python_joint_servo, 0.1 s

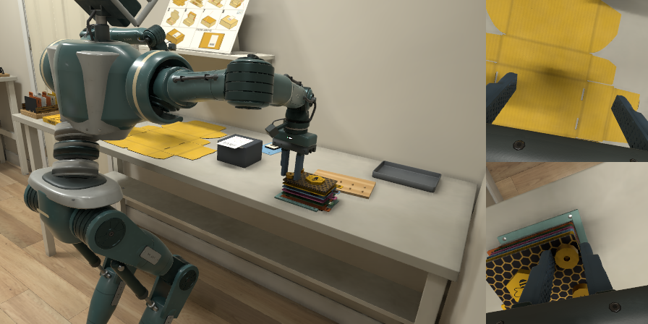R joints 55 110 -66 122 95 -77 -163, 267 -478 873, -1 0 -100, 6 100 0, 31. L joints 109 45 -87 128 -92 92 -96, 400 139 1006, 38 1 -92, 3 -100 0, 110. Torso joints 317. Base. Camera -566 -916 1251, 76 55 -35, 60 -80 5
right.servo_j([0.968, 1.924, -1.155, 2.125, 1.662, -1.343, -2.845])
right.gripper.move(0.031)
left.servo_j([1.896, 0.779, -1.517, 2.228, -1.603, 1.612, -1.668])
left.gripper.move(0.110)
torso.move(0.317)
base.move(0.000, 0.000, 0.000)

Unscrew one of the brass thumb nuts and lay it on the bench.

right.servo_j([0.946, 1.929, -1.140, 2.124, 1.671, -1.331, -2.419])
right.gripper.move(0.035)
